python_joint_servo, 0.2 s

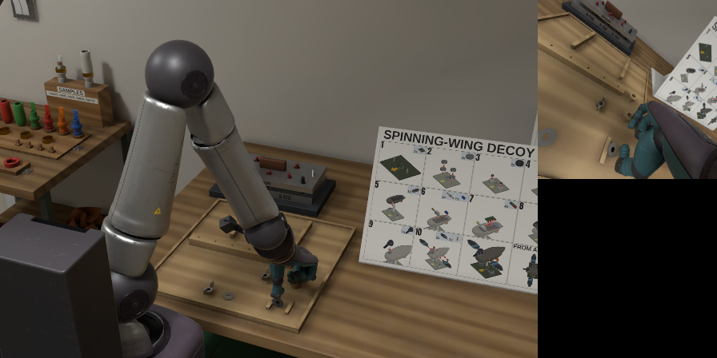R joints 36 22 0 134 -64 -15 42, 385 -161 33, -6 1 -100, 98 -18 -6, 17, tips 17 25 107, 17 69 107, 6 43 74, -10 40 66, -22 39 60. Torso joints 686. Base. Camera -688 -551 943, 81 32 -49, 36 -93 -1
arm.servo_j([0.622, 0.381, 0.008, 2.339, -1.112, -0.258, 0.728])
arm.gripper.move(0.017)
arm.move_thumb(0.017, 0.025, 0.107)
arm.move_index(0.017, 0.069, 0.107)
arm.move_middle(0.006, 0.043, 0.074)
arm.move_ring(-0.010, 0.040, 0.066)
arm.move_little(-0.022, 0.039, 0.060)
torso.move(0.686)
base.move(0.000, 0.000, 0.000)

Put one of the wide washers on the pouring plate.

arm.servo_j([0.790, 0.361, 0.090, 2.374, -1.606, -0.291, 0.963])
arm.gripper.move(0.016)
arm.move_thumb(0.017, 0.024, 0.107)
arm.move_index(0.016, 0.069, 0.108)
arm.move_middle(0.006, 0.043, 0.073)
arm.move_little(-0.021, 0.039, 0.059)
